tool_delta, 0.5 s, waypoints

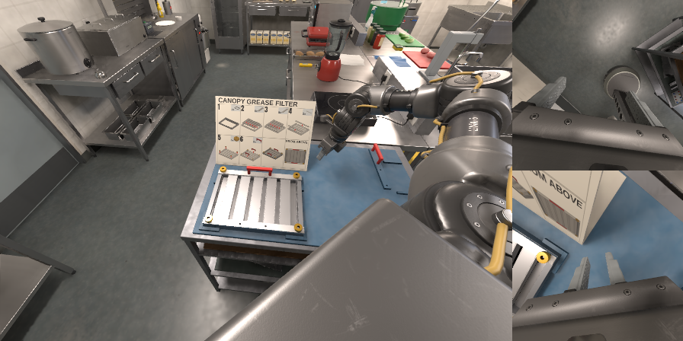R 279 585 616, -14 97 20, 75 -3 66, 30. L -600 374 -51, 0 100 0, 82 0 57, 110. Base. Head -35 48. Camera 700, 0 74 67, 100 0 0

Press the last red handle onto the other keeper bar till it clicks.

R412684489478518560500 L500500500500500500500 B500500500
